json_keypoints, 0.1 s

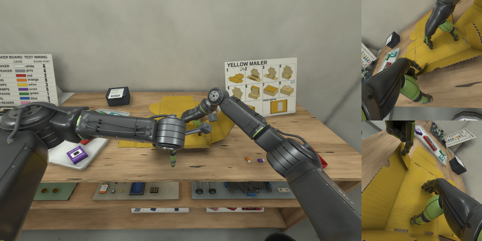R 588 -37 16, 3 1 -100, 16 99 1, 91, tips 15 -6 124, 21 100 125, 4 100 125, -13 100 122, -28 99 105. L 434 42 60, 0 1 -100, -95 -32 0, 56, tips 15 2 124, 15 -95 125, 6 -44 74, -10 -40 66, -22 -39 60. Base. Head 0 39. Camera 103 -1 477, 78 0 -63, 0 -100 0
{"right": {"points": [584.4, -38.4, 135.9, 578.9, -91.8, 15.1, 596.3, 17.5, 16.7], "thumb": [15.1, -5.8, 124.0], "index": [21.1, 100.1, 124.9], "middle": [4.2, 99.9, 124.9], "ring": [-12.6, 100.2, 122.0], "little": [-27.6, 98.6, 105.4]}, "left": {"points": [434.5, 41.4, 180.2, 397.8, 30.1, 60.3, 470.2, 54.5, 60.1], "thumb": [15.3, 2.3, 124.3], "index": [14.8, -94.6, 124.9], "middle": [6.2, -43.7, 74.4], "ring": [-9.9, -40.2, 65.8], "little": [-21.5, -39.1, 59.7]}, "base": [0.0, 0.0, 0.000], "head": [0.002, 0.679]}

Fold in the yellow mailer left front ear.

{"right": {"points": [584.8, -34.0, 114.6, 576.0, -95.7, -3.1, 593.2, 18.2, -7.6], "thumb": [12.6, -5.3, 124.5], "index": [21.1, 100.4, 124.9], "middle": [3.2, 108.9, 126.9], "ring": [-12.6, 100.1, 122.0], "little": [-28.1, 100.3, 104.6]}, "left": {"points": [435.6, 42.2, 179.3, 398.6, 30.7, 59.5, 471.0, 55.2, 59.2], "thumb": [15.1, 1.9, 124.1], "index": [14.8, -94.4, 124.9], "middle": [6.2, -43.7, 74.7], "ring": [-9.9, -40.3, 65.6], "little": [-20.9, -39.2, 59.6]}, "head": [0.004, 0.682]}
